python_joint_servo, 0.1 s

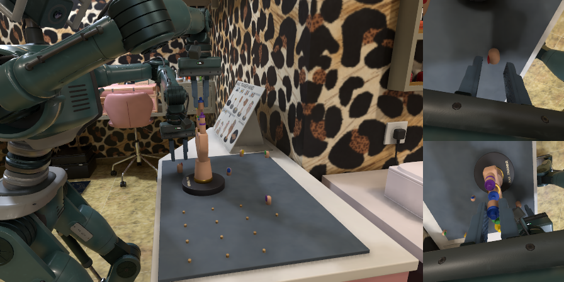R joints 113 22 -93 92 -69 95 -20, 442 -52 268, 0 0 -100, -100 -1 0, 16. L joints 94 32 -106 116 87 -76 0, 376 89 66, 0 0 -100, -99 -10 0, 32. Torso joints 377. Base. Camera 355 -815 386, 14 95 -29, 99 -16 -3
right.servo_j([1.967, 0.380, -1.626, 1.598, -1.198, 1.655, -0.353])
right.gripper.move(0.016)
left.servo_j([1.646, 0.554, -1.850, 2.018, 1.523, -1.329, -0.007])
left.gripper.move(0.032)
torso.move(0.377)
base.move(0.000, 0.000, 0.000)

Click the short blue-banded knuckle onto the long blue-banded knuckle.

right.servo_j([1.962, 0.382, -1.628, 1.602, -1.203, 1.649, -0.352])
right.gripper.move(0.000)
